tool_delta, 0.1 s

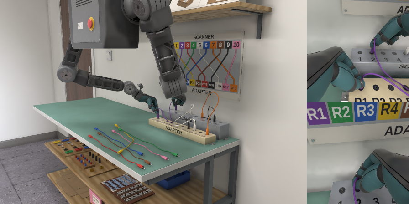R 136 331 1526, -19 81 56, 95 0 32, 0, tips 17 43 124, 20 50 124, 6 45 64, -10 43 57. L 22 369 1502, 47 82 -33, -59 1 -80, 0, tips 18 -38 125, 17 -52 126, 6 -44 63, -10 -43 56. Base. Camera 444, 0 20 98, 100 0 0

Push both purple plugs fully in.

R483498506500498501500t500514494i500488494m500500499r500500499 L491510512499499499500t498490497i502510497m500500502r500501502 B500500500
